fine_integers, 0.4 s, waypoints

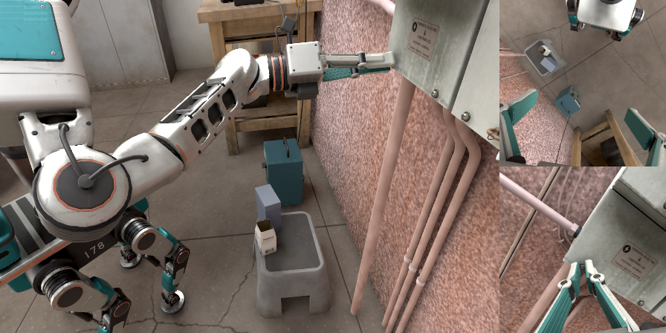R 493 -685 931, 70 -72 0, -50 -48 72, 10. L 492 -56 1061, 0 0 -100, 0 100 0, 144. Camera -75 -892 1129, 56 58 -59, 67 -74 -9
49310,-68546,93082,17014,28,11874,1033,49222,-5616,106100,-12,31413,-8,14400

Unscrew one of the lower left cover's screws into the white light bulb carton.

49383,-68486,93092,13767,7894,4039,0,49201,-5604,106121,-9,31408,-3,14400
